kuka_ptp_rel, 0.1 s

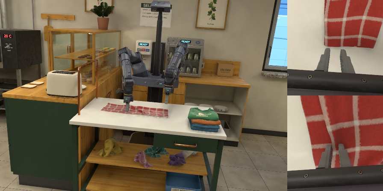R joints 4 75 6 59 -34 50 112, 614 -164 794, 0 0 -100, -100 2 0, 15. L joints -6 63 -4 65 -19 51 -75, 618 141 892, 5 -4 -100, -100 2 -5, 22. Torso joints 592. Base. Camera 2503 169 1452, -96 -11 -27, -13 99 6

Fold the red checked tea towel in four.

R: PTP_REL {A1 0.07, A2 -0.08, A3 -0.07, A4 0.35, A5 -0.03, A6 -0.29, A7 0.09}
R: GRIP(10.9)
